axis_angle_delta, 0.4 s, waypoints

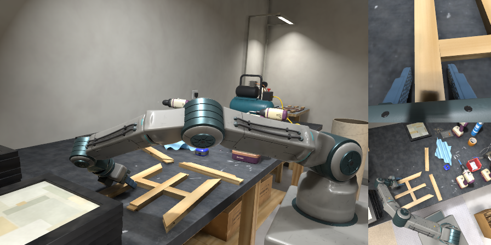R 651 167 17, 0 -73 -68, -100 0 -1, 52. Base. Camera 60 787 402, 50 -84 -20, -86 -52 3

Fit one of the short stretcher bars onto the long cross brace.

position: 0.0 -1.0 3.2; rotation: 0.54 -0.11 0.84 0.6
base: 0.0 0.0 0.0
